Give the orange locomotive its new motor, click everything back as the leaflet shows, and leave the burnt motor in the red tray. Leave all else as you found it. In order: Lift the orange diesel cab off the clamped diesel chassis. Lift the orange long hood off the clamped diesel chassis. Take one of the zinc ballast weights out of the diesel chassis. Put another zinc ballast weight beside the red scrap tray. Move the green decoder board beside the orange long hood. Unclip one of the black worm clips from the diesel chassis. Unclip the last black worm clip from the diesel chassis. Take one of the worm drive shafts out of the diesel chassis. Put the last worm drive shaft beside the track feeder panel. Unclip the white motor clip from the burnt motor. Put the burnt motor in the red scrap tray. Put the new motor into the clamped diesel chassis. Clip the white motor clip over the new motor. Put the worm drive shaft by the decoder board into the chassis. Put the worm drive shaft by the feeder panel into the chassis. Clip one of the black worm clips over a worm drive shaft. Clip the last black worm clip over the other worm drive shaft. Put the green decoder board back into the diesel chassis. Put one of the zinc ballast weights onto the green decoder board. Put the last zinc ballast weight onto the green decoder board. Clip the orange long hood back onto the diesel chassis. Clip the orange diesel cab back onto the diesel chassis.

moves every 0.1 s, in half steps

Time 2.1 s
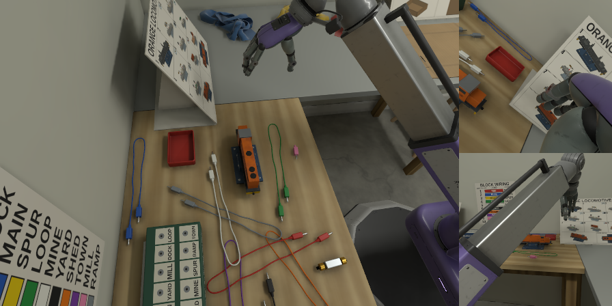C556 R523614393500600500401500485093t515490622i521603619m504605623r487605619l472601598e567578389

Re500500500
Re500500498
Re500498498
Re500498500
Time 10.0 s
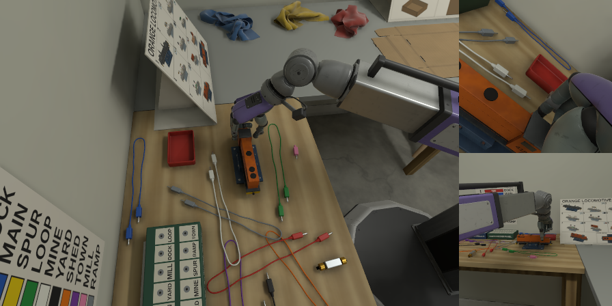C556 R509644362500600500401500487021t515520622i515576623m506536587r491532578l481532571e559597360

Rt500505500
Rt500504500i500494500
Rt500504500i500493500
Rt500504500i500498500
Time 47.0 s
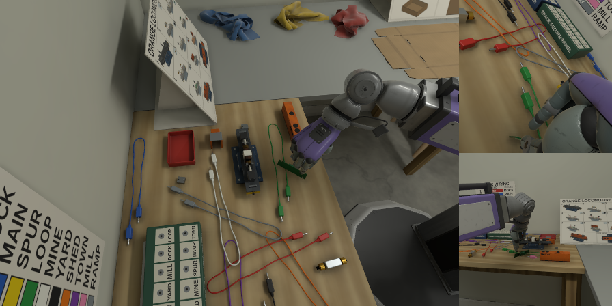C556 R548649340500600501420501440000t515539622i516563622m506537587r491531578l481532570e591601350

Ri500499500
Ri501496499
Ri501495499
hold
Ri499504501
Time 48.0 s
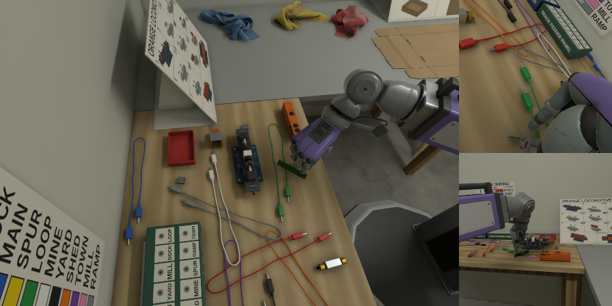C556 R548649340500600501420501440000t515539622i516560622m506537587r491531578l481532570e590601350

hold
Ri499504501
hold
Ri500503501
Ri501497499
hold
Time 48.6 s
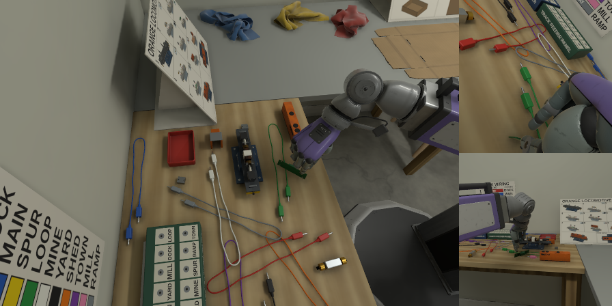C556 R548649340500600501420501440000t515539623i516563622m506537587r491531578l481532570e590601350

hold
Ri499505501
Ri499507501
Ri499505501
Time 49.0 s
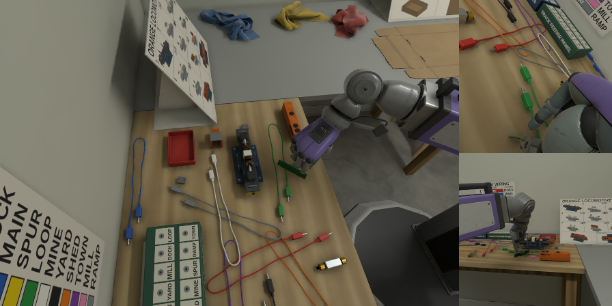C556 R548649340500600501420501440000t515539622i516562622m506537587r491531578l481532570e590601350

hold
Ri500501500
Ri500499500
hold
Ri499500500
Ri500499500
Ri500499500
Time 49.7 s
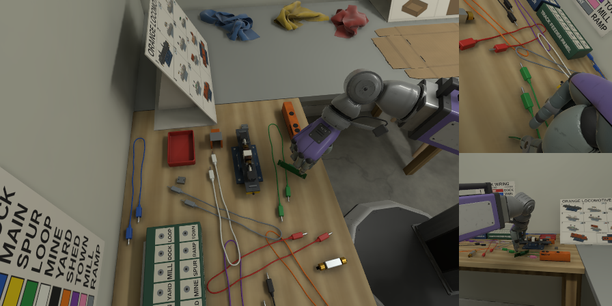C556 R548649340500600501420501440000t515539622i515565622m506537587r491531578l481532570e590601350

hold
Ri501497500
Ri501495499
hold
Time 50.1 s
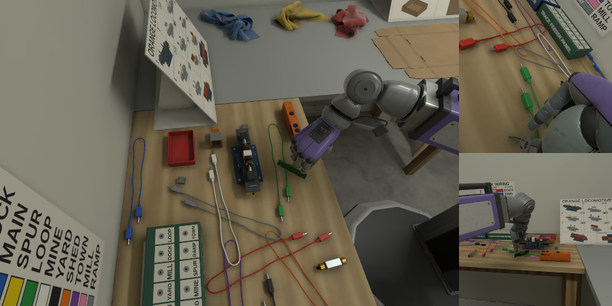C556 R548649340500600501420501440000t515539622i516560622m506537587r491531578l481532570e590601350

Ri500496499
Ri499503501
Ri499505501
Ri500504501
Ri500498500
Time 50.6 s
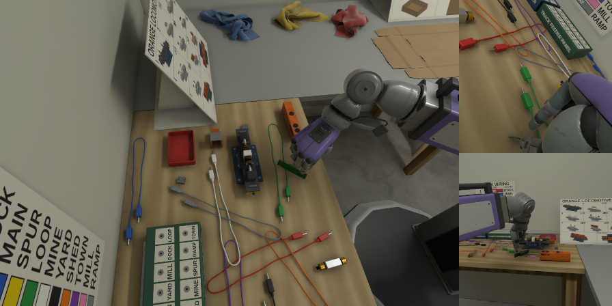C556 R548649340500600501420501440000t515539622i516563622m506537587r491531578l481532570e590601350

Ri501496499
R496500502500496500500t500494499i500501500
R487502509500488500500t500490500i499506501
R481504514500482500500t500488500i499509501
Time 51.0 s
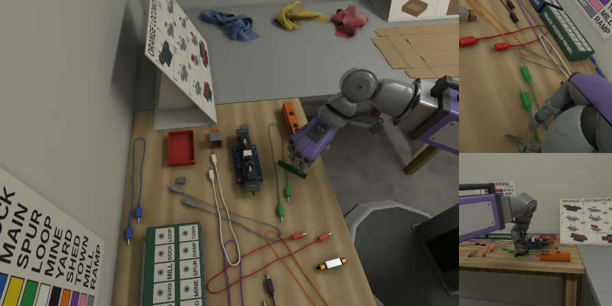C556 R546649341500600501424501436003t515532622i516564622m506536587r491531578l481532570e588601351

R479506516498480500500t500492500
R481506516498480500500
R481506516500482500500
R483510513500484500500
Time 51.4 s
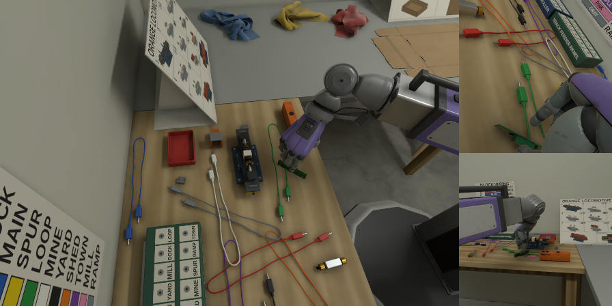C556 R542650344500600500433500426011t515527622i515569623m506536587r491531578l481532570e581602357

R489516509500490500500
R496522504
R500524500
R500520500
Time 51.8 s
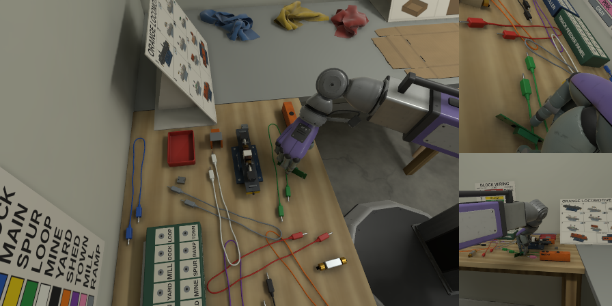C556 R541655345500600500435500424011t515527622i515569623m506536587r491531578l481532570e578606358

hold
hold
R502498500
hold
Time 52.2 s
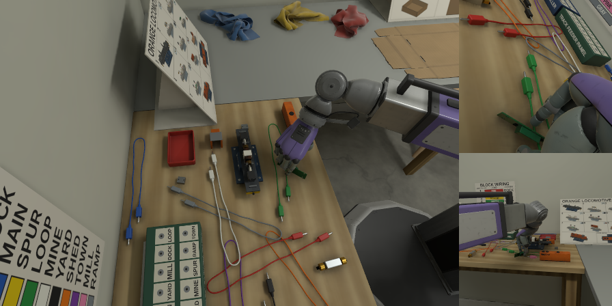C556 R541656345500600500435500424011t515527622i515569623m506536587r491531578l481532570e578607358

Rt500504500i500495499
R500498500t500506500i500494499
hold
Rt500505500i500500501
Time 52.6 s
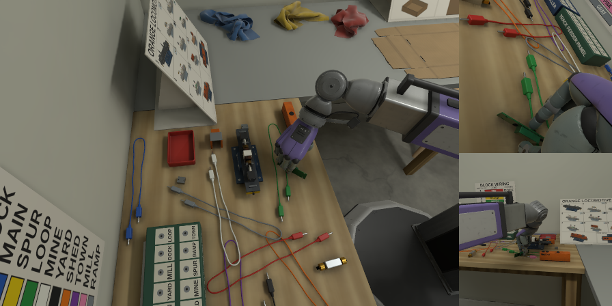C556 R540656345500600500435500424003t515532622i516563622m506536587r491531578l481532570e578607358

Rt500504500
Rt500504500i500501500
Rt500504500i500497500
Rt500504500
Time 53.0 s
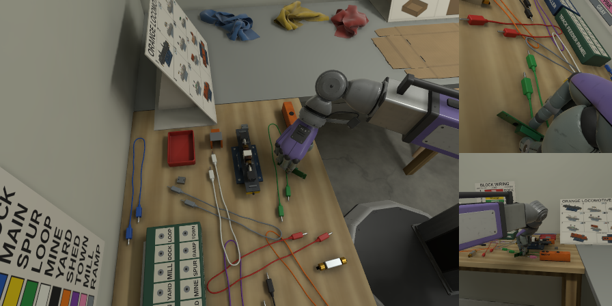C556 R540656345500600500435500424000t515537622i516563622m506536587r491531578l481532570e578607358

Rt500504500i500499500
Rt500504500i500498500
Rt500504500i501496499
Rt500505500
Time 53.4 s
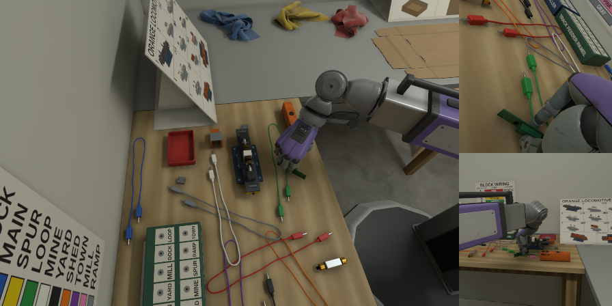C556 R540656345500600500435500424000t515539623i516561622m506536587r491531578l481532570e578607358

Rt500502499i500499500
Rt500507496i500495499m500499498r500499498l501500499
Rt501512494i501490498m500498496r500499496l502499496
Rt501513494i502488497m500498496
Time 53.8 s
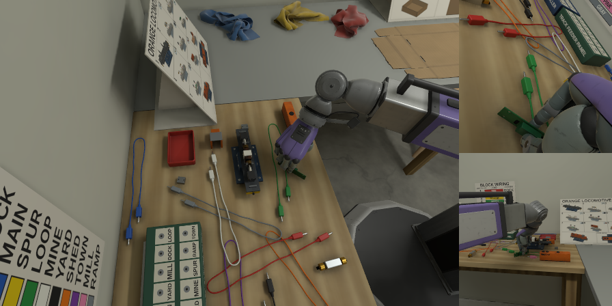C556 R540656345500600500435500424000t516540622i516560622m506536586r491531576l482532568e578607358

R502486500m501498496r500499496l502499496
R502468500m501498496r500499496l502499496
R497460512500504500500m501498496r500499496l501499496
R493466533500512500500m500498496r500499496l501499496
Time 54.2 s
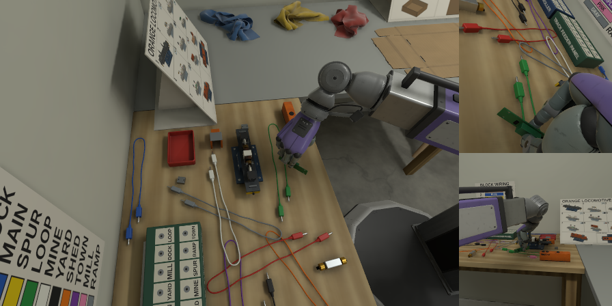C556 R540651346500600500435500424000t516540622i516559622m507535584r491530573l484530563e578602359

R488478553500522500500m500498496r500499496l501500497
R484492568500530500500m500498496r500499496l501500497
R480498574500534500500m500498496r500499496
R480500576500534502500m500499496r500499496l500500498
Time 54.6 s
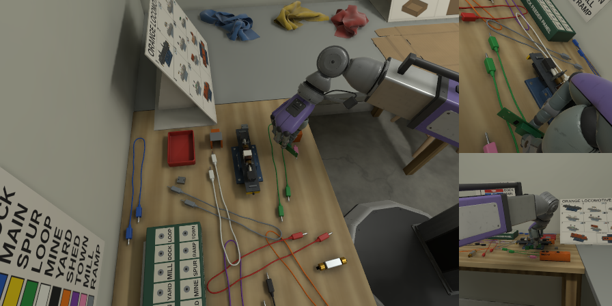C556 R536648361500600499419500441000t516540622i516559622m506534581r492528569l484530559e578600367

R480502578500534502500m500499496r500500496l500501499
R482502578502534500500m500499496l500501499
R482502578502534500500m501499496r500500497l500501499
R480500576502534500500m501499496r500500497
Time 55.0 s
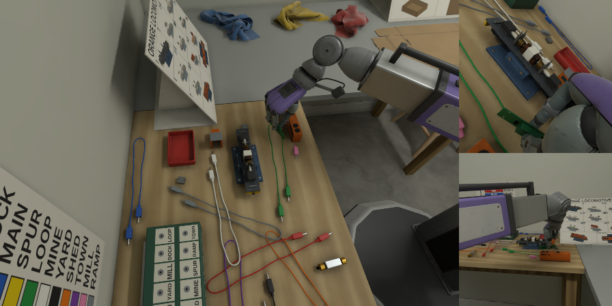C556 R532649377500600499407500462000t516540621i516559622m507533577r492528566l483531557e578601377

R480500578502536500500m500499496
R480500576502536502500m500499496
R482504574502534502500m500499496r500501498
R484508568500532502500
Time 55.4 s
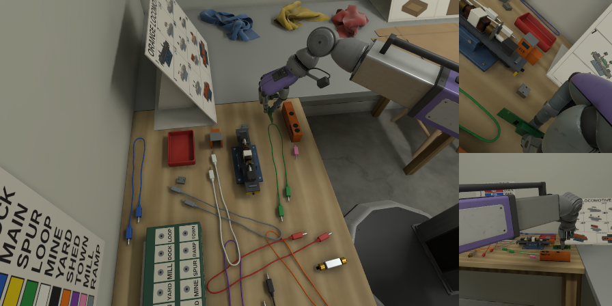C556 R528649393500600499401500487000t516540621i516559622m507532573r492529564l483531556e576601385

R486514551500524500500m500500497
R494522529502512500500
R499522510
hold
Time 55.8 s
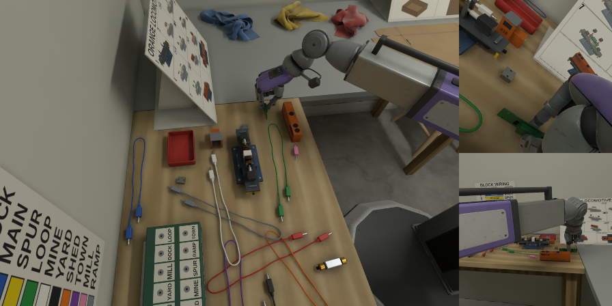C556 R527654399500600500400500495000t515540621i516559622m507532570r492529564l483531556e574604389

hold
hold
R500504498
R500508498
R502508500
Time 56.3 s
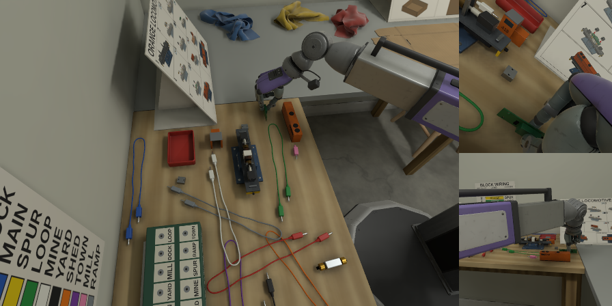C556 R526654399500600500400500495000t515540621i516559622m507532570r492529564l483531556e574606389

R502506500
R500504500
R500502500
hold
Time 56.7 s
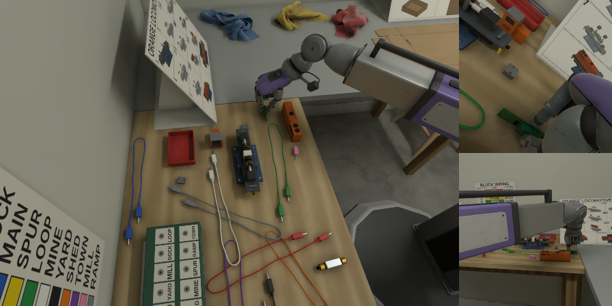C556 R526656399500600500400500495000t515540621i516559622m507532570r492529564l483531556e574607389

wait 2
Rt501506498i501495499r500500499
R500496498500498500500t500501500i500501500r500500501
Rt500499500r499500500
Rr500500499
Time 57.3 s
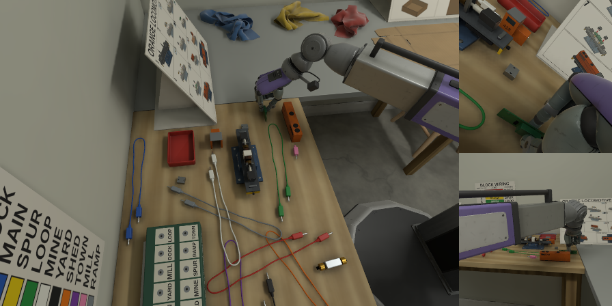C556 R526656398500600500400500494000t515539622i516561622m507532570r492529565l483531556e574606389

R498498498t500499500i500501500r500500499
hold
R496498498t500495500i499505501m500500501r500500501
Rt500490500i499507501m500501508r500500503l500500502
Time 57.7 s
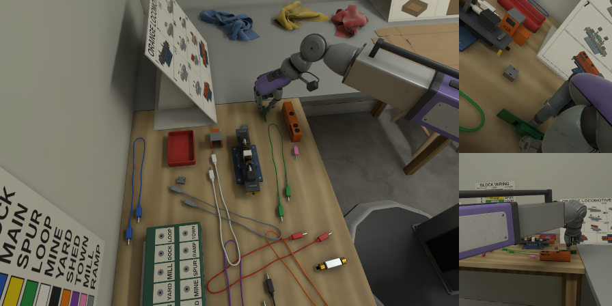C556 R526656398500600500400500494000t515537622i516562622m507532570r492529565l483531556e574606389

R496498498t500487500i499510501m500502507r499501509l500500509
R496498498t500487500i500510500m500500508l500499509
Ri500506500m500500507l499501509
R498498500m500501506r500501503
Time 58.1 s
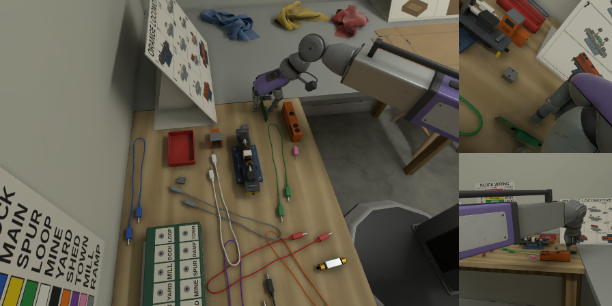C556 R525656398500600500400500494015t515523622i515573623m507533580r491530574l483530565e573606389

R494498499r500501503l500502504
R490498499500502500500m499501503
R490496499m499501503r500501502l500501502
R492494499m500501502l500500502
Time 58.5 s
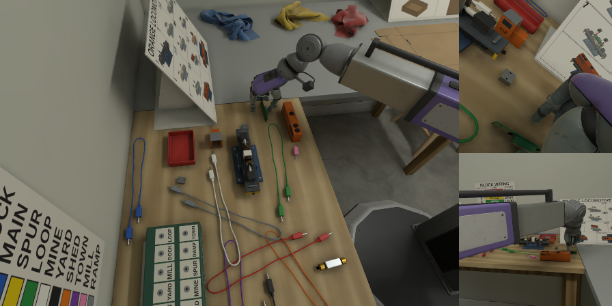C556 R523655398500600500400500495018t515521622i516574623m506535585r491531577l482532569e571606389

R494492499m500502501
R494494499m500501501
R492494499m500501501
R492496499
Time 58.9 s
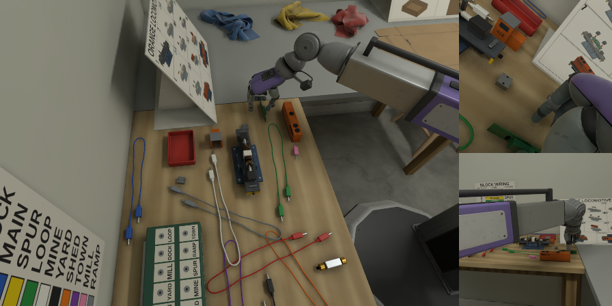C556 R521654398500600500400500495019t515521622i515574623m506536586r491531578l482532570e569605389

R492496499
R492498499
hold
hold
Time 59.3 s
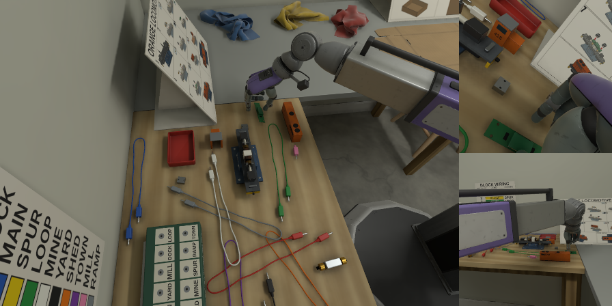C556 R520654398500600500400500495019t515521622i515574623m506536587r491531578l482532570e568605389

hold
hold
R500476500t500501500
R500454498t500505500i500496500
